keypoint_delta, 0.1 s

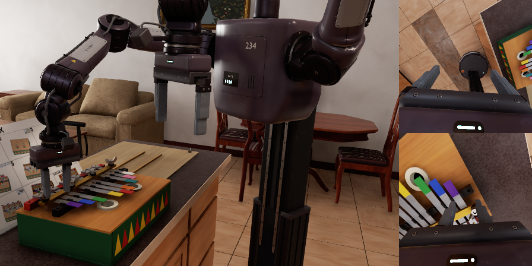R -351 385 887, 0 100 0, -69 0 -72, 41. L -30 139 654, 0 100 0, -63 0 78, 110. Base. Camera 548, 1 24 97, 100 -5 0

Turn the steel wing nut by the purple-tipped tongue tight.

R474500505495499510503500492 L500500500 B500500500
